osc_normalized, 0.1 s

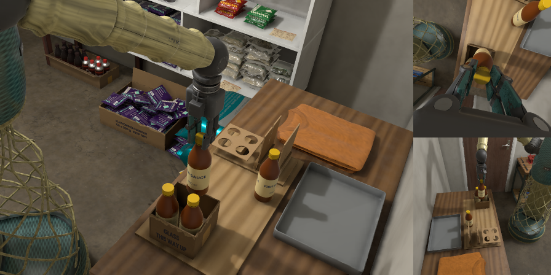R 638 -416 365, 1 -1 -100, 69 -72 1, 29. Camera 377 -1167 1051, 26 71 -66, 96 -27 9

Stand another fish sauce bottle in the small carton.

[-0.069, 0.047, -0.014, 0.000, 0.000, 0.000, 1.00]
